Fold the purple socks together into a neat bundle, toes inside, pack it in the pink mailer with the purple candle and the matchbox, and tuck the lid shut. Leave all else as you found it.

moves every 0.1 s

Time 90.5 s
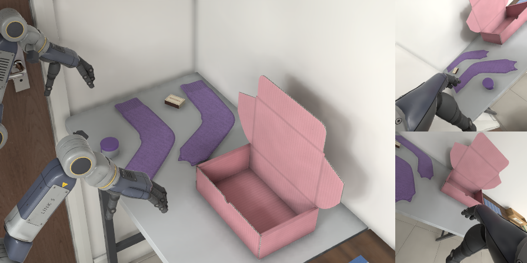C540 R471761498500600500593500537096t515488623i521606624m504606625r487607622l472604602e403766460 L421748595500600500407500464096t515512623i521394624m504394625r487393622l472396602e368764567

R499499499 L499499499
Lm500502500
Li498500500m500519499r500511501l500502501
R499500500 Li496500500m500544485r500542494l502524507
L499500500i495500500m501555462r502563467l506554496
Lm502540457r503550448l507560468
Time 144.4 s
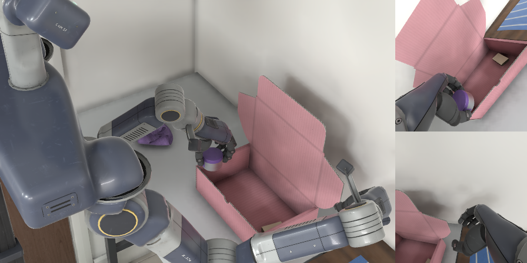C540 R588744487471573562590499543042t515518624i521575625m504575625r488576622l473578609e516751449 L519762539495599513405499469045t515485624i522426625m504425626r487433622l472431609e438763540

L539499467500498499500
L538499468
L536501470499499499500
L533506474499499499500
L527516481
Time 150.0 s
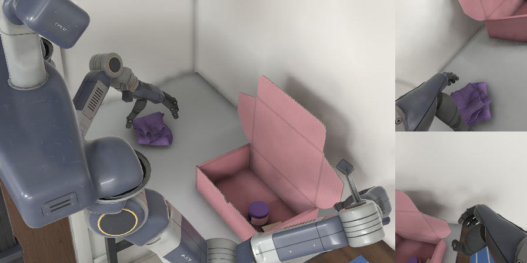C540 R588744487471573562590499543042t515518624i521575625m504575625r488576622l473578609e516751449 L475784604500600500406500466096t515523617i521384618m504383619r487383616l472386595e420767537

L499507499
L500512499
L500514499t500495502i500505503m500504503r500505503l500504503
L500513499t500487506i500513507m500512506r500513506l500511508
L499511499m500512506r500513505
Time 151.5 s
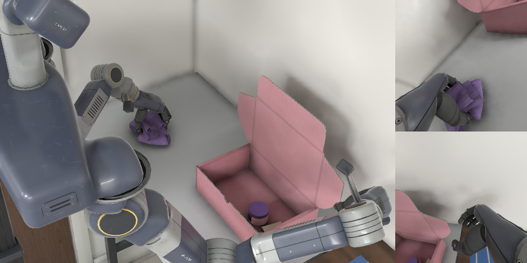C540 R588744487471573562590499543042t515518624i521575625m504575625r488576622l473578609e516751449 L475792604500600500406500466044t515489625i521430626m504428625r487429622l473426609e418767533

Lt500488500i500504500m500505500r500505500l500505500
Lt500488500m500504500
Lt500499500m500501500r500505500l500506500
Lt500495499i500506499m500503499r500508500l500509500
Lt500491498i500509499m500505499r500508500l500508500
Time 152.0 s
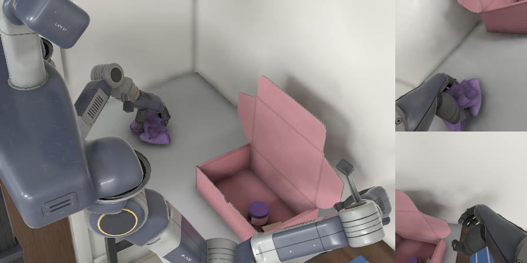C540 R588744487471573562590499543042t515518624i521575625m504575625r488576622l473578609e516751449 L475792604500600500406500466031t516479624i521435625m504432625r487437622l472435609e418767533

Lt500488498i500509498m500506499
Lt500490498l500503500
Li500504499m500503500r500503500l500503500
Lt499497500i500502500r500503500l500503500
Lt499500500r500503499l500503500
Li500502500r500503499
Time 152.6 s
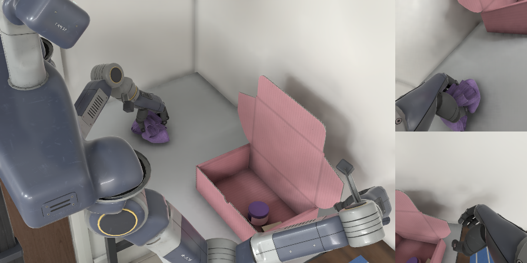C540 R588744487471573562590499543042t515518624i521575625m504575625r488576622l473578609e516751449 L475792604500600500406500466018t516473624i521441625m504438625r487442622l472441610e418767533

Lt499500500m500501500r500503500l501502500
Lt499500500i500501500
hold
Lt499500500l500501500
hold
hold
hold
hold
hold
Lt499500500
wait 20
R499494502 L499494500
R499486504499500499500 L499486500
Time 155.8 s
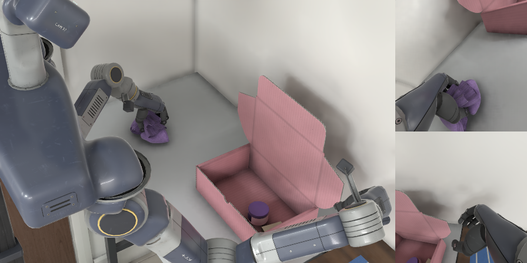C540 R588743488471573562590499543042t515518624i521575625m504575625r488576622l473578609e517750449 L475791604500600500406500466021t516476624i521441625m504439625r487444622l472443610e418767534

R498476508497500499500 L499474500
R497468512496501499500 L500464499
R496461517495501498500 L501456498r500501499
R493457521495501497500 L503454495
R490457525495501497500 L510460489
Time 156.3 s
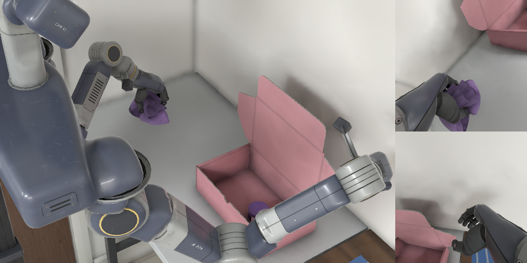C540 R587725495474578557591499542042t515518624i521575625m504575625r488576622l473578609e524743453 L476771603500600500406500465021t515476624i521441625m504439625r487445622l472443610e422766542

R487460529495501497500 L517470482500498500500
R484464533494501498500 L525482473500497500500
R483468536494501498500 L532490466500496499500
R484474539494501497500 L535495463500496499500
R484480542494501497500 L536497462500496500500
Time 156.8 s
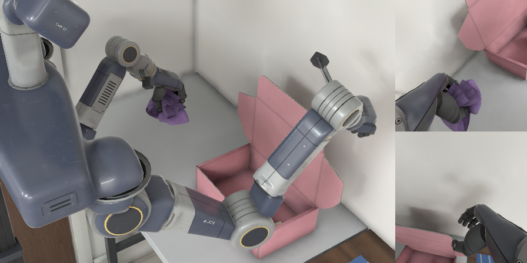C540 R579707514479585548592500540042t515518624i521575625m504575625r488576622l473578609e530731464 L490762588500600500408501460021t515476624i521441625m504439625r487445621l472443610e426765543

R486486545494501497500 L537498461500496500500
R488493546494501497500 L537498461500496499500
R490504543494501497500 L537498461500496499500
R491514538494501497500 L537498461500496500500
R494521531495501497500 L537498461500496500500e522493507
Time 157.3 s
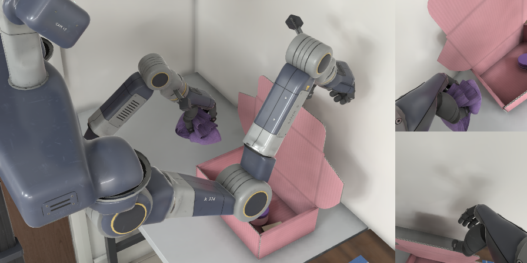C540 R574707537484591537592500539042t515518624i521575625m504575625r488576622l473578609e527724475 L511761567500600501412500453021t515476624i521441625m504439625r487445621l472443610e433764542

R496524523495501497500 L537498461500496499500
R497520514496501498500 L536502462499496499500
R498513508 L534507463499497500500
R499506503500500499500 L529517469500498500500
L523527475
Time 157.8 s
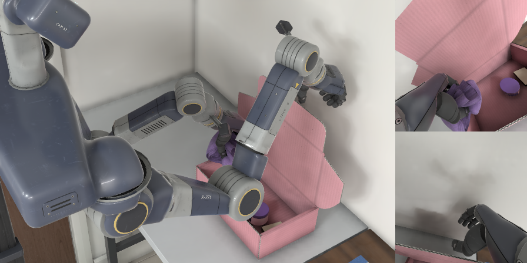C540 R573716545488594532593499538042t515518624i521575625m504575625r488576622l473578609e524727477 L530765547500600501415500448021t515476624i521441625m504439625r487445621l472443610e445760542

L515536483
L508542490
L502541496
L499536499i500499500
L499526500500499499500t500505501i501492502m500492502r500491502l499492502
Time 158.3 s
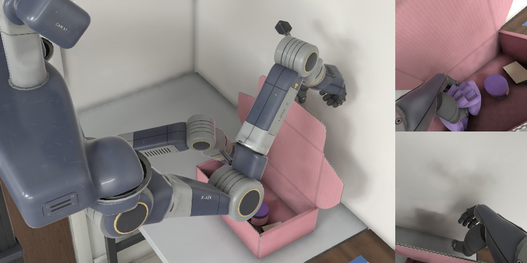C540 R573716545488594532593499538042t515518624i521575625m504575625r488576622l473578609e524728477 L535786542500600501415500448021t515476624i521441625m504439625r487445621l472443610e439763538

L499517500t500515501i501478502m500479502r500481502l499479502
L499509500t500520500i500473500m500474500r501470501l499469499
L499504500t500516499i500477499m500482499l502478497
Lt500510499m500488499l501485496
Lt500506499r500491498
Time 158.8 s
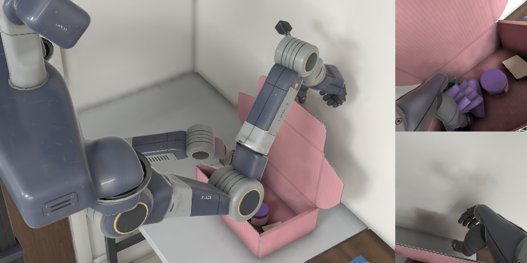C540 R573716545488594532593499538042t515518624i521575625m504575625r488576622l473578609e524727477 L535791542501600501415501447071t515496624i521410626m504412626r488414623l473412610e437764538

Lt500504500
Lt500501500l500497499
L499498500
L499495500t500498501
L499489500
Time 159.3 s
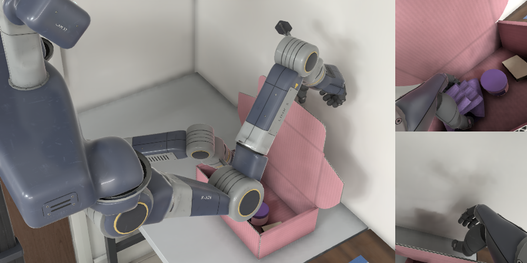C540 R573716545488594532593499538042t515518624i521575625m504575625r488576622l473578609e524727477 L534790542501600501415501447075t515499624i521409626m504408626r488408621l472406608e437763538

L499484500t500499500
L499480500
L499478500t500499500i500503500m500504500r500505500l500504501
L499482500t500490500i500511500m500512500r500512500l500511502
L499486500t500488500i500511500m500512500r500512500l500511501
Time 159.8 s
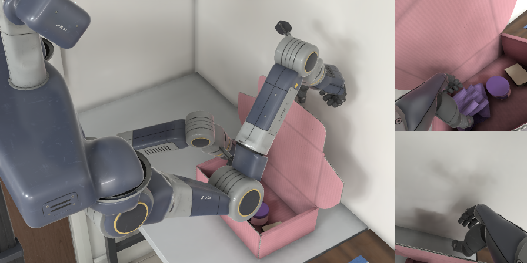C540 R573716545488594532593499538042t515518624i521575625m504575625r488576622l473578609e524727477 L534781542501600501415501447067t515495625i521413626m504413626r488413621l472412609e440762539

L499492500t500490500i500511500m500512500r500512500l500513500
L500496499t500490500i500512500m500512500r500512500l500511500
L500498499t500491500i500512500m500513500r500512500l500512500
L499498499t500490500i500513500m500512500r500512500l500511500
L499498499t500490500i500506500m500506500r500505500l500505500
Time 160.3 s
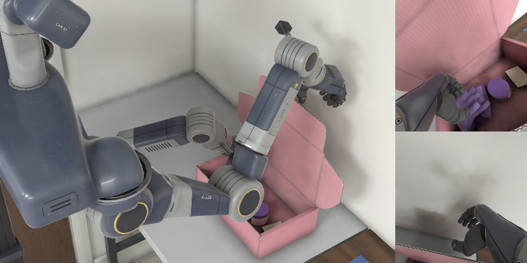C540 R573716545488594532593499538042t515518624i521575625m504575625r488576622l473578609e524727477 L535778542501600501415501447031t515479625i521433626m504434626r488433622l472431609e442762539

L500498499t500495500r500506500l500506500
L500500499t500495499i500505499m500503499r500508500l500508500
L499503499t500497500i500503500m500502500r500502500l500501500
L499508499t500497499i500502499m500501499r500504500l500503500
L499513499t500493498i500503499m500502499r500503500l500503500
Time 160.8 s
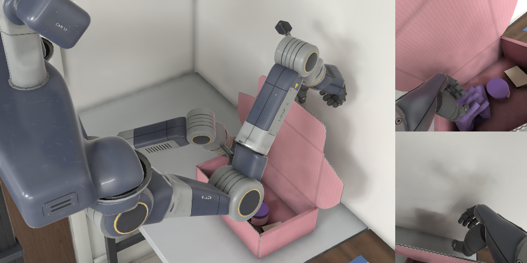C540 R573716545488594532593499538042t515518624i521575625m504575625r488576622l473578609e524727477 L535780542501600501415501447018t515471624i521438625m504438625r488440622l472438609e441762539

L500517499t500499500i500501500m500501500r500501500l500501500
L499518499t500496500i500503500m500502500r500502500l501502500
L499513499t500493498i499504499
L499508500t501491497i499505498m500503499r500503500l500503500
L499504500t500496499i500503500
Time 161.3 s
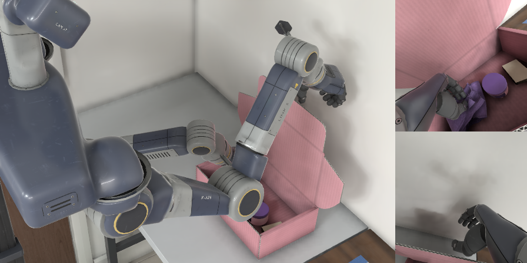C540 R573716545488594532593499538042t515518624i521575625m504575625r488576622l473578609e524727477 L535787542501600501415501447005t516462622i520444624m504440625r488444622l473442609e438763538

Lt500502501i500500501m500501500r500502500l500502500
R499500500 Lt499504502i500498501
Lr500502500l500501500
Lt500503501i500499500l500501500
Ll500501500
hold
Lt500502501m500500501
hold
Lt500502501
Lr500501500l500501500
Lm500501500
Lr500502500
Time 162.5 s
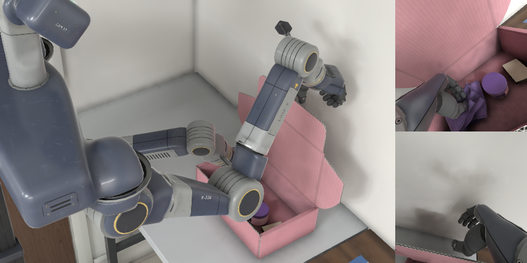C540 R573716545488594532593499538042t515518624i521575625m504575625r488576622l473578609e524728477 L535788542501600501415501447007t516465624i521444624m504443625r487447622l472446609e438763538

hold
hold
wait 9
L499495500
L499487500
L499475499i500500501l500501500
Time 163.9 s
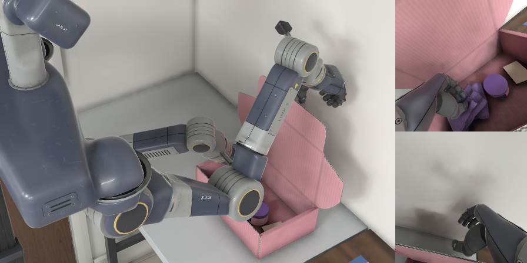C540 R573716545488594532593499538042t515518624i521575625m504575625r488576622l473578609e524728477 L535784542500600501415501447008t515466624i521443625m504443625r488448622l472446609e439763538

R498499499 L499466499
R498499499499501500500 L500461499499500499500t500503500i500495500m500495500r500490500l500494500
L500461499497499497500r500492499l500490500
R499499499500500500500 L500466499494498495500t500511500i500487500m500487500r500484500l500483500
L500474498492497493500t500518500i500481500m500485500r500484500l499483501
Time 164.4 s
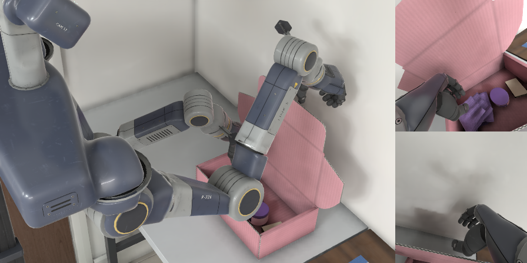C540 R573716545488594532593499537042t515518624i521575625m504575625r488576622l473578609e524727477 L535765541506600494416502445025t515473624i521433625m504433625r487435622l472432610e446760540

L500481497490495490500t500524500i500476500m500481500r500474500l499476500
L501486497489495488500t500526500i500474500m500478501r500478501l499477498
L501488497488495488500t500523500i500478500m500475500r500476500l501482495
L501489497488495488500r500483499l502488495
L501489496488495488500i500494500r500490499
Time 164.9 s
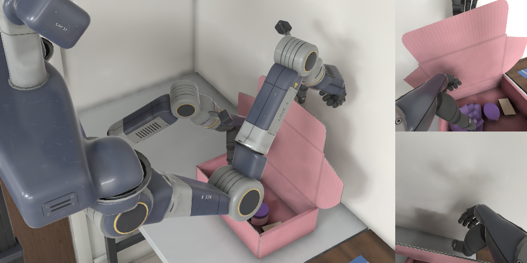C540 R573716545488594532593499537042t515518624i521575625m504575625r488576622l473578609e524727477 L537758539529592475423507437092t515507625i521400625m504401625r487400622l473404606e442762538

L500489496488495488500l500493497
L500489496488495488500m500499500
L501490496488495488500
L501490496488495488500
L501489495488495488500
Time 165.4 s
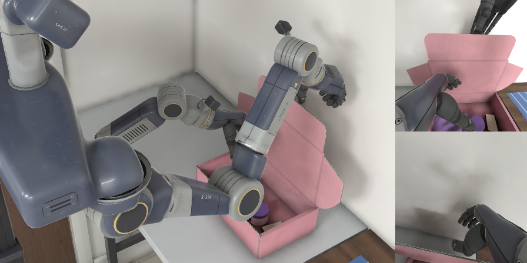C540 R573716545488594532593499537042t515518624i521575625m504575625r488576622l473578609e524727477 L539751536551576459431508428094t515507624i521399626m504399625r487398622l472399604e434765535

L501490495488495488500
L501490495488494488500
L501490496488494488500
L501490495488495488500
L501490494488495488500
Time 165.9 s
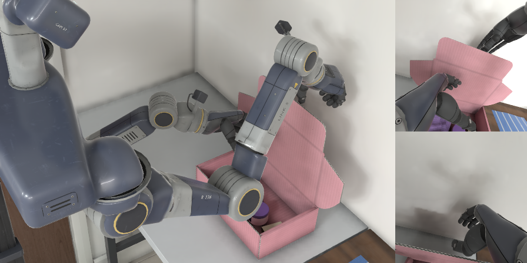C540 R573716545488594532593499537042t515518624i521575625m504575625r488576622l473578609e524727477 L541745533570552451440504420094t515507624i521399626m504399625r487398622l472399604e426767532

L502490495488495488500
L502490495488495488500
L502491494488495489500
L501492495490496490500
L501493496491496491500
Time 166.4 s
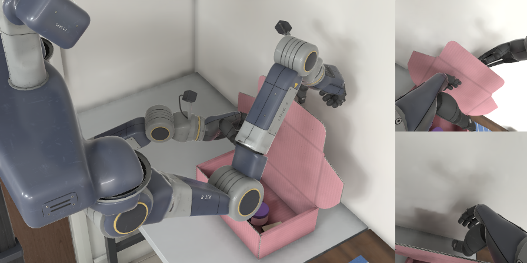C540 R573716545488594532593499537042t515518624i521575625m504575625r488576622l473578609e524727477 L543739531582525449448498415094t515507624i521399626m504399625r487398622l472399604e420767530

L501494497493497493500
L500496497496498496500
hold
L499499499500500499500
hold
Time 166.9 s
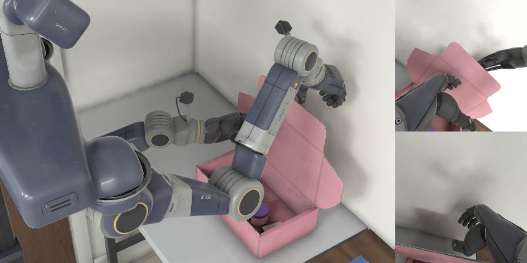C540 R573716545488594532593499537042t515518624i521575625m504575625r488576622l473578609e524727477 L543738530585518450450496414094t515507624i521399626m504399625r487398622l472399604e418767529

hold
R497500500t500497500i500503500m500502500r500502500l500502500 L501500499500500499500
R495501500 L504501498501500498500
R491501499501500499500t500498500m500502500 L506501497502500497500
R488501497502500498500t500496500i500503500m500504500r500504500l500504500 L507502496502499497500
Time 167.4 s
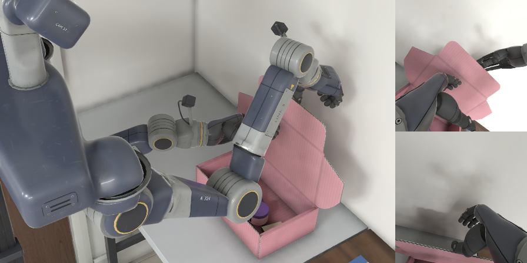C540 R571717545489594533593498537047t515516624i521578625m504578625r488578622l472580609e524729477 L546738529585516450450500413094t515507624i521399626m504399625r487398622l472399604e419767529

R485501494502499496500t500489500i500511500m500511500r500511500l500509500 L506502496502499496500
R482501492503499495500t500488500 L503502495503500496500
R480501490504500494500t500489500m500507500r500507500l501504500 L498503496503500496500
R479502488504500494500t501492499 L495504496503500495500
R479503488504500494500t501493499l500502499 L494504496503500495500i501498499
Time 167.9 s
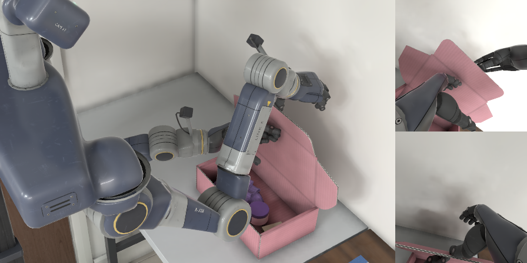C540 R562717540499592539592486537068t515506625i521588625m504589625r488589622l473589609e519738473 L545740527587511452451508413092t515507624i520402626m504399625r487398622l472399604e417767529

R480505488504500493500 L494505496503500495500
R480508488504500493500 L495504496503500495500i501495498
R481511488504500493500t500493499l500499500 L496504496502500496500i501494499
R482513489504500493500l500498501 L497503497502501497500i501493499m500498500
R483515490504500493500 L497503498502501497500i501493498
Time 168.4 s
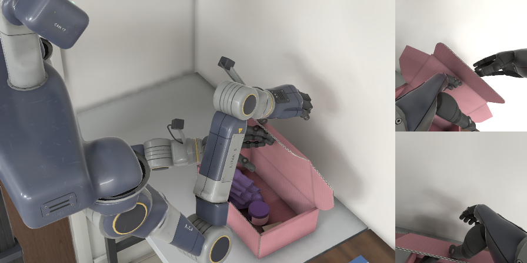C540 R552721534511588547589471535067t517507624i521588625m504589625r488589622l472589609e510750466 L543742525587507452451516414092t515507624i521402627m504399625r487398622l472399604e412767528

R485515492504499493500t498491500 L498502499502500497500i501493498
R487515493504499494500l500502500 L498502499501500498500i501492497
R491512495503500495500t497490500 L499501499501500499500
R494508497t497489499 L500501500501500499500i501491497
R497505499500500499500t497489499 L500500500i501490496
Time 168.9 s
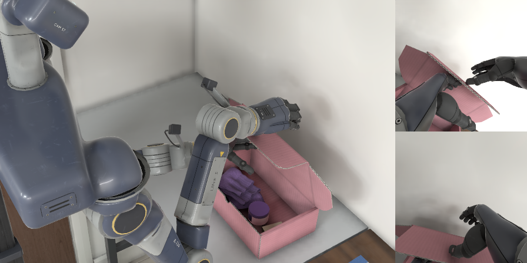C540 R548726531518584551586461533067t516506625i521588625m504589625r488589622l473589609e500759457 L542743524587505452452519415093t515507624i521401626m504398626r487398622l472399604e410767528

Rt497489499 Li502490496
Li502491495
R499502500t497490498 Li501490495
Li501490495
Rt497493498
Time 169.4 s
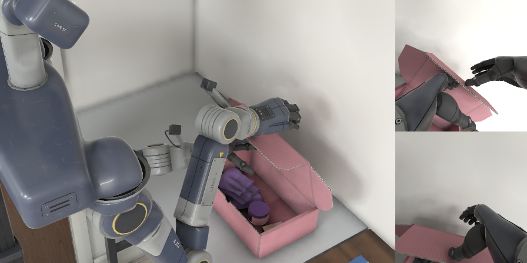C540 R548726531518584551586461533071t516502624i521588625m504589625r488589622l473589609e499759457 L542743524587506452451519415095t515507624i522397623m504398626r487398622l472399604e410767528

R501501501 Li501494498
R505498503498500502500t497495499
R511493506496500505500 L499499504i500497500
R519488508495500508500t497497500 L497500505499500501500
R526484506494500509500t497500500 L494503508498500502500t500492500i499500501m500508500r500508500l500505502
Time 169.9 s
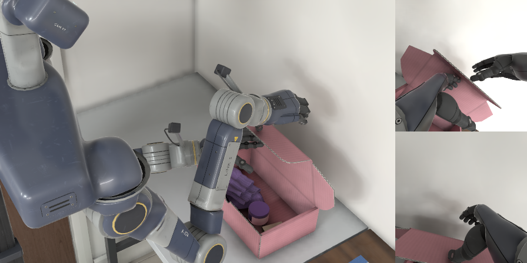C540 R554722534510588546589471535075t514498624i521588625m504589625r488589622l473590609e507753463 L541743526587506452451518414096t515507625i522392623m504399626r487399622l472399604e410767528

R531482501494500509500t498503500 L490504513498500503500t500489500i499508503m500511500r500512500l500508504
R530483495495500508500t500508500i500493500m500493500r500494500l500495500 L487504517498500504500t500490500i499509503m500511500r500512500l500503502
R524487490497500506500t501514501i500488500m500488500r500488500l500489500 L485504519498500504500t500491500i500508502m500512500r500512500l500502501
R519491487499500504500t501514501i500488500m500488500r500488500 L485504519498500504500t499489500i500511501m500512500r500512500l500508502
R518493485499500503500t501512500i500488500m500488500r500488500e513490494 L485504520498501504500t500489500i500511500m500512500r500512500l500512502
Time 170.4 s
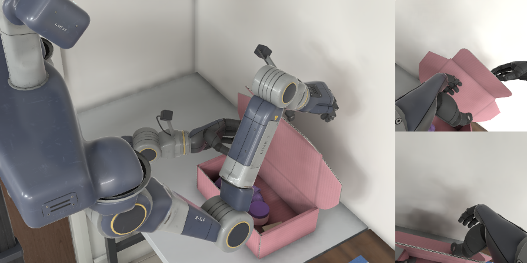C540 R567716530498592540592485537048t515514624i521576625m504576625r488577622l473578610e520741468 L535746536587510451451511414062t515489625i521407626m504418626r487419622l473411609e404767527

R517495481501500503500t501510500i500490500m500489500r500489500l499492499 L484504524499502505500t500491500i500510500m500512500r500512500l500513501
R516499477503500504500t500510500i500495500m500495500r500495500l500496500 L482503528500502506500t500492500i500509500m500513500r500511500
R515501474505499505500t500499500i500499500r500496500l500493500 L481502530501503506500t500491500i500510500m500506500r500505500l500509499
R514503468509498506500t500505499i500495499m500497499 L479501537502505507500t500491500i500510500m500505500r500503500l500509500
R514505463513498508500t500504500i500498500m500498500l500497500 L478500544504507508500t500496499i500511499l500505500
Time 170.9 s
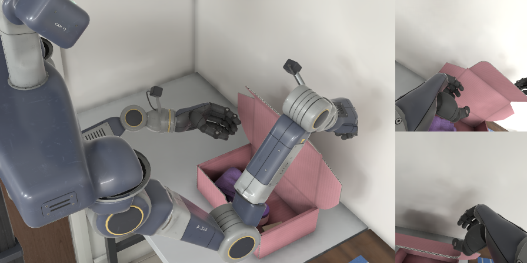C540 R576716516489586549592491538030t515523624i521567625m504568625r488568622l472570609e523740462 L524748554581522446444505417034t515476625i521423626m504432626r487431622l473428609e401766526

R515509461516498509500t500507499i500498499 L478498547506508509500i500503499l500504500
R515513462516498510500t500500501i500501500 L480498547507508509500t500494498i500502499m500502499r500501500l500502500
R515520464516498510500t500502500i500499500m500499500 L486498544506508509500t500498500i500504500m500500499e572497501
R516526466515498509500t501509498i500495499m500497499 L492498541506508508500i500504501m500499500e576490512
R516535470513498507500t500501500i500501501m500501500 L501497537506508508500i500504501
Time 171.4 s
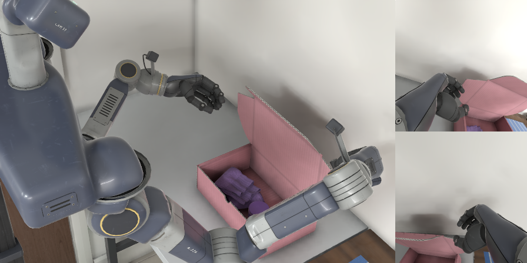C540 R584726497473565571592495539019t516531623i521564624m504566625r488568622l472570609e519748453 L517748579569540439432505427027t515473624i521429626m504433625r487432622l473430609e433765526

R514541475512498506500i500502501m500501500 L509496533506507507500i500499500
R511541482509499505500t499495501 L515495526505507506500i500503499
R507537488506499504500 L518496519505506506500i500503500
R503528493503500502500 L517497511504504505500
R499519498501500501500 L514498505503503503500i500501500
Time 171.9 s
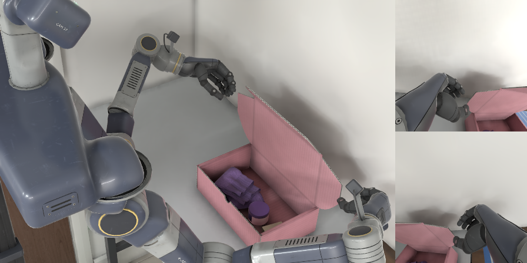C540 R589745490467553578591497541026t515526624i521567626m504567625r488568622l472570609e514753449 L526747590557551435424503435026t515474624i521433626m504432625r487432622l473430609e453756540

R498509500 L507498501
L502499500
R499499500
hold
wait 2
R497499503 L501499497
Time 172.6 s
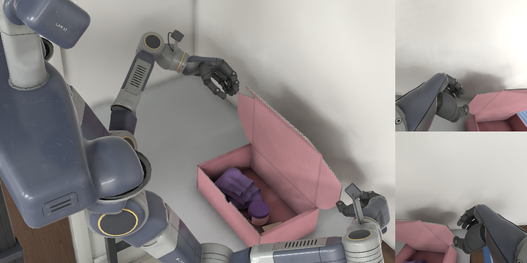C540 R589746490467553578591497541026t515526624i521567626m504567625r488568622l472570609e513754448 L527746590556552436423503436026t515474624i521433625m504432625r487432622l473430609e455755541

R495499507 L504499493
R493499512 L507499489500500501500
R491499517 L510499486
R490499519500501501500 L512499484
R490499518t500504500i500495500m500496500r500495500l500496500 L512499484t500496500i500504500m500504500r500505500l500504500
